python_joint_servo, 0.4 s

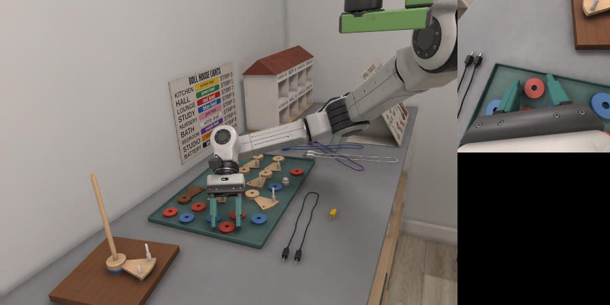R joints 52 55 -93 74 -79 81 -98, 763 86 26, -30 62 -72, 90 44 0, 52. Torso joints 406. Base. Camera 351 672 509, 51 -77 -38, -85 -51 -10
arm.servo_j([0.906, 0.957, -1.631, 1.293, -1.376, 1.411, -1.705])
arm.gripper.move(0.052)
torso.move(0.406)
base.move(0.000, 0.000, 0.000)

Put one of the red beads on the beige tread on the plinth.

arm.servo_j([0.906, 0.958, -1.631, 1.294, -1.375, 1.412, -1.704])
arm.gripper.move(0.031)
